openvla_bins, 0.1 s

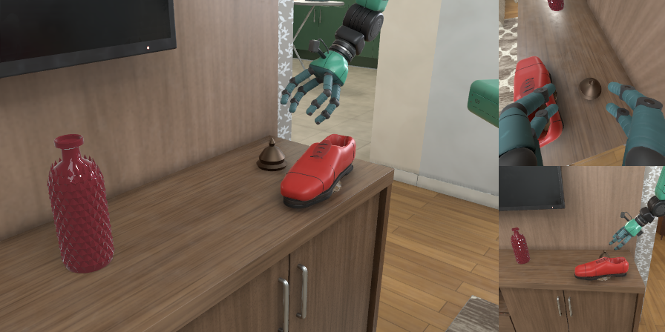R 123 -134 1124, -58 82 -4, -54 -35 76, 79, tips 18 -47 147, 18 47 147, -18 47 147, -18 -48 147. Camera 1231, -2 -92 -39

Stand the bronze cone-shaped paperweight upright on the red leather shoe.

118 136 132 125 135 131 161 128 128 128 128 128 128 128 128 128 128 128 128
